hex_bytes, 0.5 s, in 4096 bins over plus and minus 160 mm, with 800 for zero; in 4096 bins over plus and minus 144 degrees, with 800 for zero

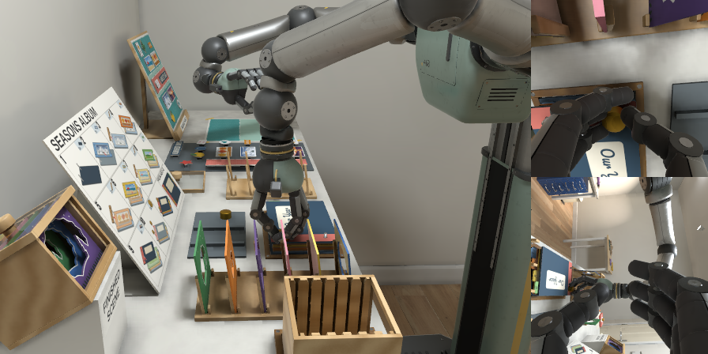R -13 242 1219, 62 1 -78, 1 -100 0, 20, tips 0 -20 145, 23 18 146, 0 18 147, -23 18 147. L 32 427 854, 6 100 -2, -99 6 13, 12, tips 0 10 143, 23 3 141, 0 -20 146, -23 -17 146. Base. Camera 471, 0 35 94, 100 -1 0

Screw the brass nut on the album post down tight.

800800800800800800D7B8008008008008008008008008008008008007E48217F8801814930FF28007D67E48008117F18008117FE8008187F4800800800
